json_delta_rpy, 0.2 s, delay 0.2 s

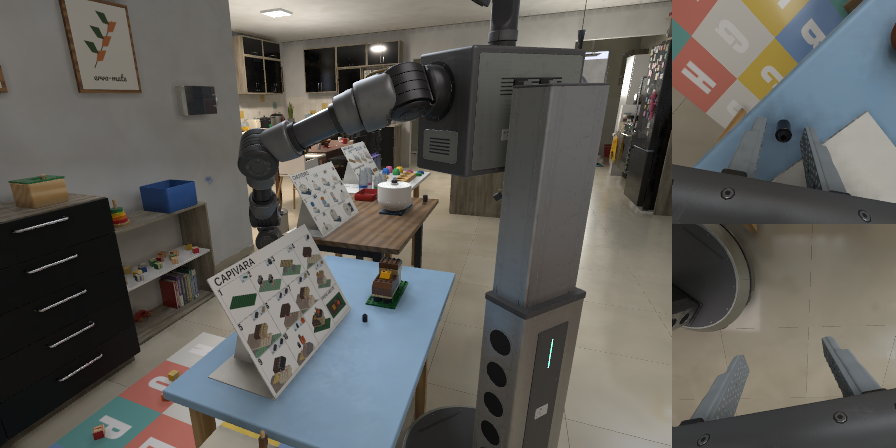R 241 -380 142, 0 0 -100, 78 -63 0, 74. L 419 499 22, 0 0 -100, -30 -95 0, 35. Base. Camera -670 797 619, 86 -41 -30, -44 -90 -3

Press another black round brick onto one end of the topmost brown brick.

{"left": {"grip": 0.00}}
